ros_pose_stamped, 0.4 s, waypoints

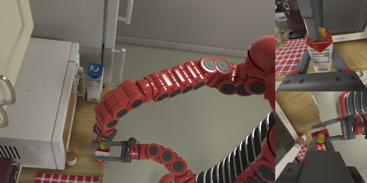R 659 43 170, 0 0 -100, -91 42 0, 26. L 674 42 101, 97 -3 -26, -3 -100 0, 54. Camera 645 564 1280, -8 -58 -81, -99 -5 14
right_pose: {position: {x: 0.6587, y: 0.0427, z: 0.1699}, orientation: {x: -0.536, y: 0.844, z: -0.002, w: 0.000}}
right_gripper: {position: 0.0262}
left_pose: {position: {x: 0.6736, y: 0.0419, z: 0.1011}, orientation: {x: 0.793, y: -0.013, z: 0.609, w: 0.010}}
left_gripper: {position: 0.0537}

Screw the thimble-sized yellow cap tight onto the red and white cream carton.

right_pose: {position: {x: 0.6591, y: 0.0423, z: 0.1707}, orientation: {x: -0.529, y: 0.849, z: -0.001, w: 0.000}}
right_gripper: {position: 0.0472}
left_pose: {position: {x: 0.6738, y: 0.0430, z: 0.1019}, orientation: {x: 0.793, y: -0.003, z: 0.609, w: 0.002}}
left_gripper: {position: 0.0492}
